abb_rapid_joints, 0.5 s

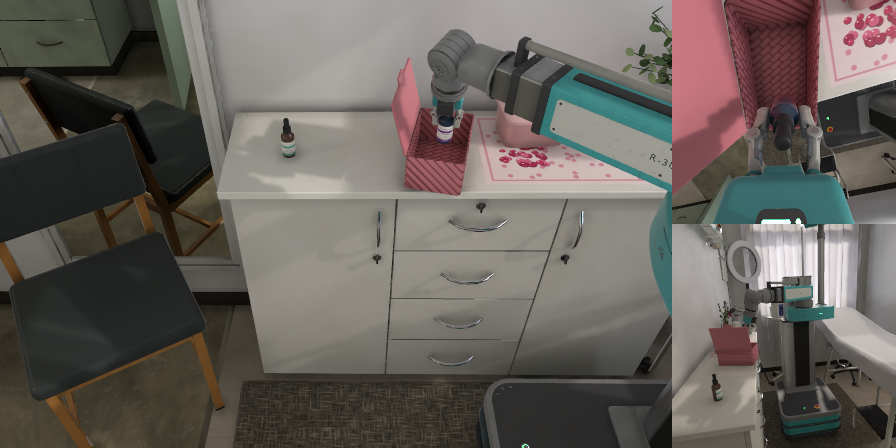R joints 42 37 17 -17 -81 -116, 430 -420 156, -8 -32 -94, -97 25 0, 30. Torso joints 650. Camera 619 618 890, 3 -71 -71, -100 -2 -2
MoveAbsJ [42.1,36.6,16.9,-17.1,-81.1,-116.3], vmax, fine, tool0;
g_MoveTo 30.2;
Set_torso [649.7];

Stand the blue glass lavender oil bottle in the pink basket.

MoveAbsJ [49.1,60.0,40.9,-16.0,-78.5,-123.5], vmax, fine, tool0;
g_MoveTo 0.0;
